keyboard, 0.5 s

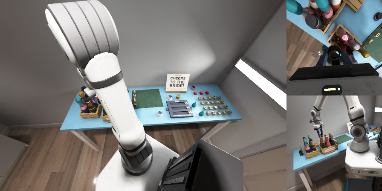R -283 536 436, 0 100 0, 69 0 72, 44. Base. Head -57 49. Camera 765, 0 75 66, 100 0 0

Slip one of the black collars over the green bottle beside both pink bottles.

> d1 f22 x1
